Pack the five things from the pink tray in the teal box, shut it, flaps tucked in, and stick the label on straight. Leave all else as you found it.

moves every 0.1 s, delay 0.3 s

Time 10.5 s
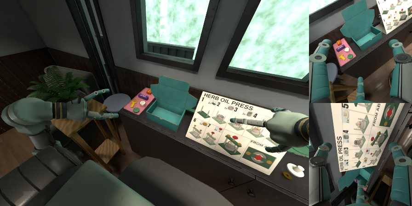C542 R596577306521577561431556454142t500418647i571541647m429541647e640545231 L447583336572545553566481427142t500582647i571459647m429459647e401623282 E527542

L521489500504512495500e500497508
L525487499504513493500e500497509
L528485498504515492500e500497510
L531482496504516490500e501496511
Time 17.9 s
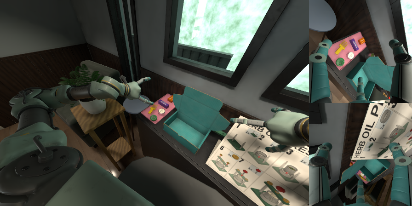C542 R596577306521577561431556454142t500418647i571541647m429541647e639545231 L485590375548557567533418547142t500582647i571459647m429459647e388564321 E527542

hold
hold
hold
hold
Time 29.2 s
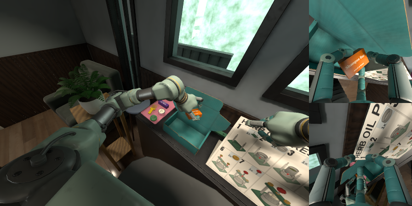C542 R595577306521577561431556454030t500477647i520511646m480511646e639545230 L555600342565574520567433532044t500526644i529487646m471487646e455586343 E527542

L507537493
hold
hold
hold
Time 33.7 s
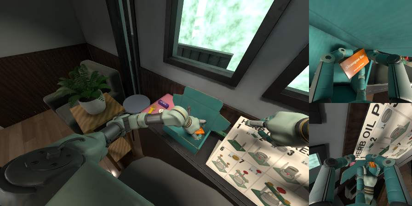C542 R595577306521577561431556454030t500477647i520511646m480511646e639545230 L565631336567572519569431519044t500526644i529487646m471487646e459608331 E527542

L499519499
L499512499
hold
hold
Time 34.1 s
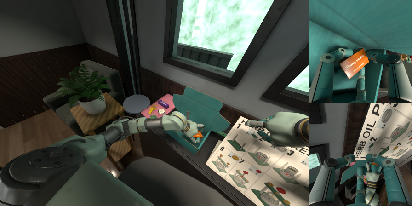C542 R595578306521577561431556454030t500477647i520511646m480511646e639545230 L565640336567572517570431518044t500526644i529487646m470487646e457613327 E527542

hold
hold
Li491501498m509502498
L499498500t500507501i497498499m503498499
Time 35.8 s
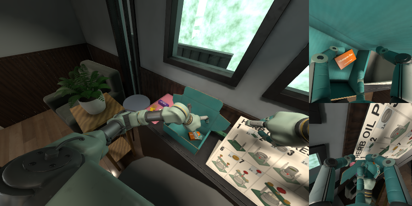C542 R595577306521577561431555454030t500477647i520511646m480511646e639545230 L564622337566572521568431522085t500550646i544474647m456475647e460605334 E527542

L449490514498465501500e491491506
L449490514498465502500e492487508
L450490515498465502500
L450490515498465501500e491467517
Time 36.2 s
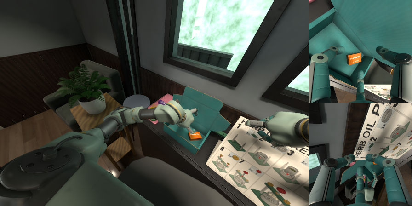C542 R595577306521577561431556454030t500477647i520511646m480511646e639545230 L548615342554574541557432546085t500550646i544474647m456475647e455601336 E527542

R498499499 L451490515498465501500e488448525
L451491516498465501500e487431528
L450492518498464502500e487422526
L451499522498464502500e488429518
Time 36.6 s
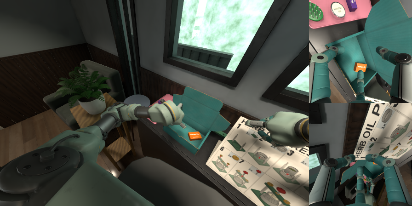C542 R595577306521577561431556454030t500477647i520511646m480511646e639545230 L531613347534575556536434567085t500550646i544474647m456475647e452595339 E527542

L454506527498464501500e487444511
L460518533498466501500
L466528539498468501500
L472537543498471501500
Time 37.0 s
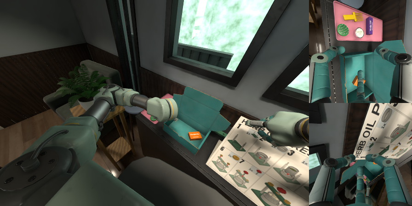C542 R595577306521577561431556454030t500477647i520511646m480511646e639545230 L515611353509577563508436576085t500550646i544474647m456475647e448572348 E527542

L478540542498474501500
L485529530499482500500
L492515515
L497504504500497500500
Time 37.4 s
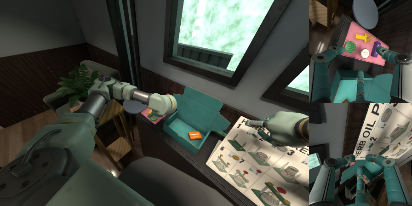C542 R595577306521577561431556454030t500477647i520511646m480511646e639545230 L502619366484578560480438575085t500550646i544474647m456475647e444567348 E527542

hold
hold
hold
L499510501t500501500
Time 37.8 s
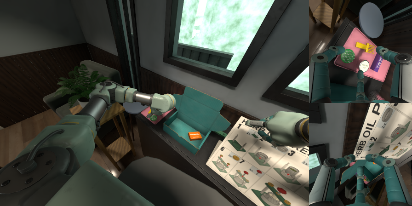C542 R595577306521577561431556454030t500477647i520511646m480511646e639545230 L498627373474579556468439572085t500550646i544474647m456475647e444571347 E527542

L498520504
L497528504501500499500
L497529505
L497527502
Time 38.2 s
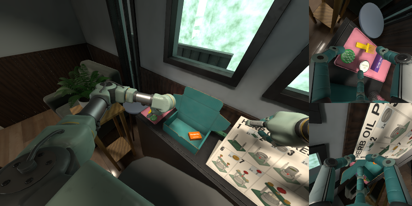C542 R595577306521577561431556454030t500477647i520511646m480511646e639545230 L498627374474579556468439572086t500551646i544474647m456475647e444572347 E527542

L498523501
L499515499
hold
hold
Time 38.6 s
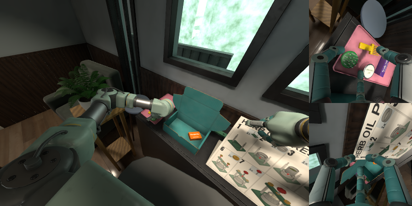C542 R595577306521577561431556454030t500477647i520511646m480511646e639545230 L497637375475579556468438572086t500551646i544474647m456475647e443579345 E527542

hold
L499499499
hold
Lt500491500i493504500m507504500
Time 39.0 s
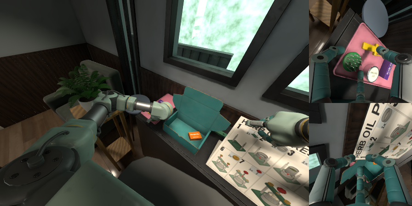C542 R595577306521577561431556454030t500477647i520511646m480511646e639545230 L497641375475579556468438572086t500551646i544474647m456475647e443582344 E527542

L499499499t500488500i490506500m510506500
L500500498t500488500i490506500m510506500
Lt500488500i501500500m510506500
L500500498i500500499m507504500
L500500498t500499499i495502499m503502499
L499500497499500500500t500500499i489506498m505502498
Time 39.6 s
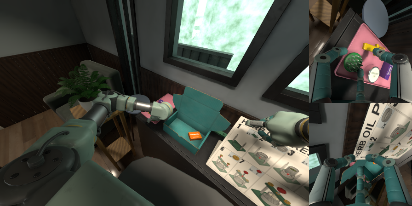C542 R595577306521577561431556454030t500477647i520511646m480511646e639545230 L497641375475579556468438572067t500541647i537479647m464479647e443582344 E527542

Lt500499499i489506498m506502498
L500500498t500496499i489505498m507503498
L500500498t500495499i490504498m508503498
Li490504498m510503498e501506498
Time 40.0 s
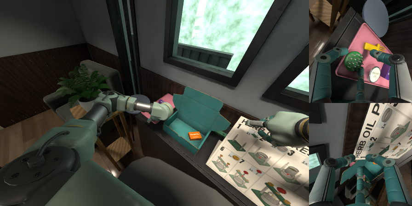C542 R595577306521577561431556454030t500477647i520511646m480511646e639545230 L497642375475579556468438572059t500535646i536480646m468483646e443582344 E527542

Lt500497500i488504498m511503498
Lt500497499i487504497m512503497
hold
hold
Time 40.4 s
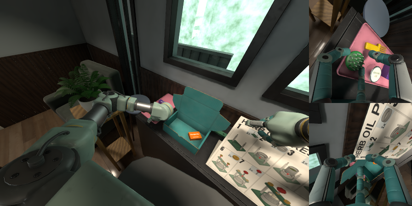C542 R595577306521577561431556454030t500477647i520511646m480511646e639545230 L498642375475579556468439572052t500530645i534484646m468486646e443583344 E527542

hold
L500486499
L502473498500502500500
L511459495501506500500
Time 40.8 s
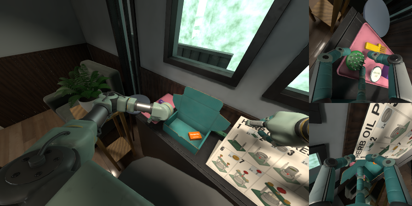C542 R595577306521577561431556454030t500477647i520511646m480511646e639545230 L498642374475579556468439572049t500527644i534484646m469488646e443584344 E527542

L522453491501510500500t500497500i487505497m511501498
L533450487501515500500
L541450485501519500500
L546456482500521500500
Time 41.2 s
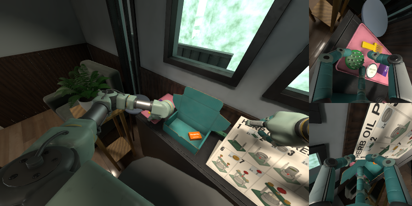C542 R595577306521577561431555454030t500477647i520511646m480511646e639545230 L499636374476579556469439573046t500527644i531485646m471489645e443580345 E527542

L549463481500522500500
L550476481500523500500
L551489481500523500500e531514496
L551502481500523500500
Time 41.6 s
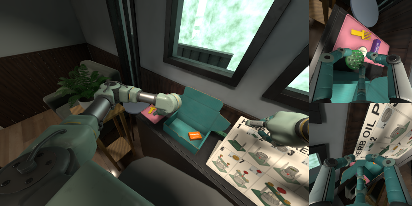C542 R595577306521577561431556454030t500477647i520511646m480511646e639545230 L512620370487579560484438577044t500524644i531486646m471489646e450571348 E527542

L549512481500523500500
L540523484500519500500
L529530487500514499500
L516525492500508499500
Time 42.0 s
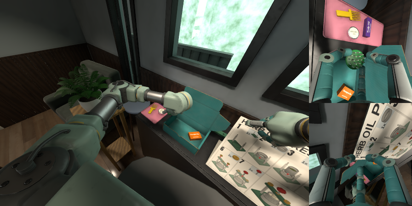C542 R595577306521577561431556454030t500477647i520511646m480511646e639545230 L529615364503579561505438579044t500524644i531486646m471489646e460572348 E527542

L507514496
hold
hold
hold
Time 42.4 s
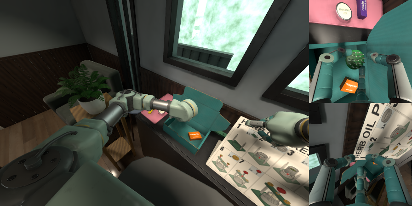C542 R595577306521577561431555454030t500477647i520511646m480511646e639545230 L541624360514579560519439577044t500524644i531486646m471489646e465582344 E527542

L498498499500500500500
L498504499
L498513498
L498523498
L498528497
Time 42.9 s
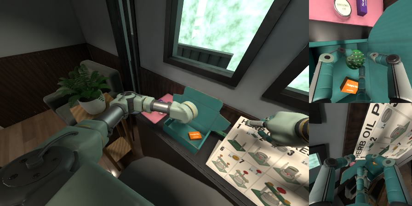C542 R595577306521577561431556454030t500477647i520511646m480511646e639545230 L542625359515579559520439577044t500524644i531486646m471489646e466583344 E527542

L498529497
L498526497
L498523498
L498519499
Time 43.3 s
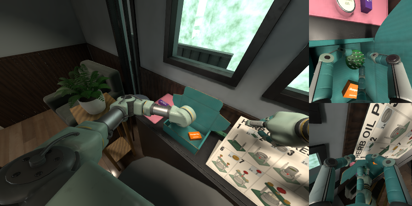C542 R595577306521577561431556454030t500477647i520511646m480511646e639545230 L541633359515579559520439577044t500524644i531486646m471489646e465587342 E527542

L498515499
hold
L499503499
Li488502497
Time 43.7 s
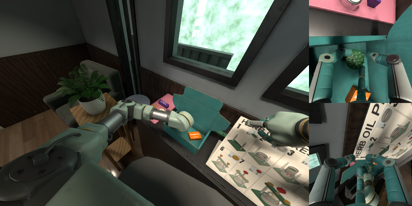C542 R595577306521577561431556454030t500477647i520511646m480511646e639545230 L541641359515579559520439577044t500524644i531486646m471489646e464592340 E527542

hold
hold
Lt500502501i490502498m509501498
L499499500t500509502i498498500m502497500
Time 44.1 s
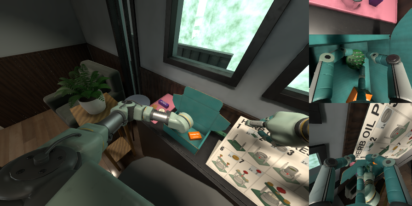C542 R595577306521577561431556454030t500477647i520511646m480511646e639545231 L541642359515579560520439576043t500524644i531488646m471489646e464593340 E527542

L499498501t500517503i506493501m493492501
L499497501t500517502i509491501m490491501
L498493501i510490501m491490500
L498485501i505492501m495494500
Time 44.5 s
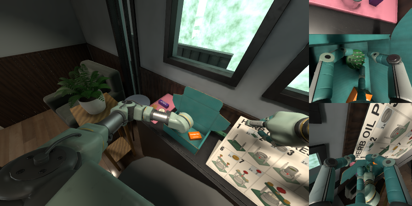C542 R595577306521577561431556454030t500477647i520511646m480511646e639545231 L541642359515579559520439577048t500530645i531489646m470488646e464593340 E527542

L499471500i501496500m499497500
L500459499i499499500
L502447496501498500500m500501500
L506442490503496501500
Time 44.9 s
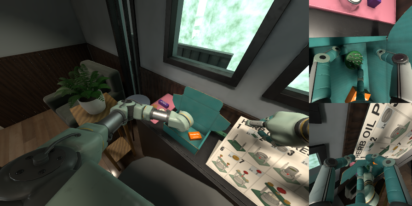C542 R595577306521577561431555454030t500477647i520511646m480511646e639545230 L541640359515579559520439577073t500544647i540478647m461477647e464592340 E527542

L516449478506491503500
L525461467509488505500e568447498
L523474464507487508500e571439493
L511481471503489509500e555439492
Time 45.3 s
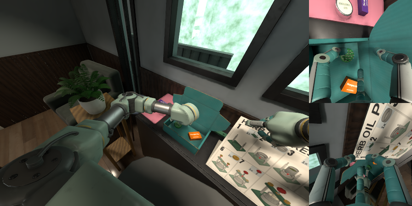C542 R595577306521577561431556454030t500477647i520511646m480511646e639545230 L543623358513578561518437576073t500544647i539478647m461478647e467584343 E527542

L490489488495495509500e514460501
L473495505487502508500e477487510
L461500518482508506500e448511516
L456502525480511505500e437522515
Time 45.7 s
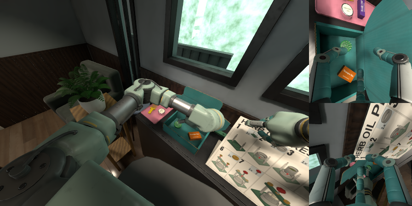C542 R595578306521577561431555454030t500477647i520511646m480511646e638545231 L548615348498574567514434574073t500544647i539478647m461478647e487565343 E527542

L451504530481511504500e432527511
L448505534483511503500e430529506
L446508538487509501500
L445510542493506498500
